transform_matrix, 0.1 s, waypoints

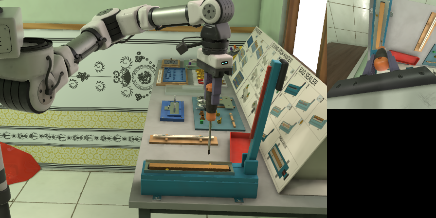R 695 -19 1087, 0 0 -100, -7 100 0, 31. Base. Camera 311 -921 1423, 25 90 -36, 96 -27 1
matrix: -0.997 -0.073 -0.003 0.695 -0.073 0.997 -0.001 -0.019 0.003 0.000 -1.000 1.087; gripper: 0.031
base: 0.000 0.000 0.000

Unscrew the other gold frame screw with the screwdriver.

matrix: -0.982 0.190 -0.004 0.702 0.190 0.982 0.000 -0.018 0.004 -0.001 -1.000 1.087; gripper: 0.022
